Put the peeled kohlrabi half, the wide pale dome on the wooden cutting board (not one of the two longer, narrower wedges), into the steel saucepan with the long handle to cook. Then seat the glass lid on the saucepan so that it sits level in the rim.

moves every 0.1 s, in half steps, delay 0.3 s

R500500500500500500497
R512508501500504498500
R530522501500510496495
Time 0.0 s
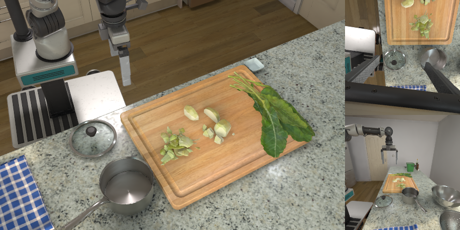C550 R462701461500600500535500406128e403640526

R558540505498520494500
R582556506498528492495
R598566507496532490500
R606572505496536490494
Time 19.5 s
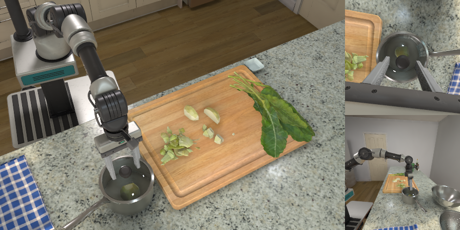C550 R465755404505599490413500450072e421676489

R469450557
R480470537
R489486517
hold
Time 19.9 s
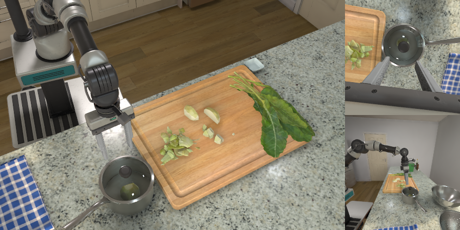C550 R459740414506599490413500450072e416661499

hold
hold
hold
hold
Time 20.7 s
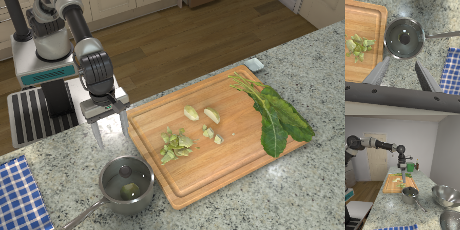C550 R456736418505599491413500450072e414656503

hold
hold
hold
hold
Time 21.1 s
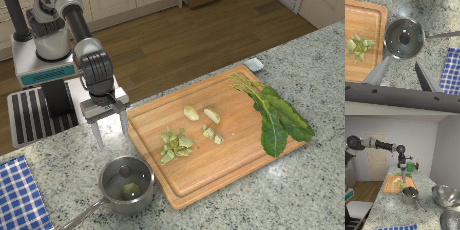C550 R456736418505599491413500450072e414656503

done
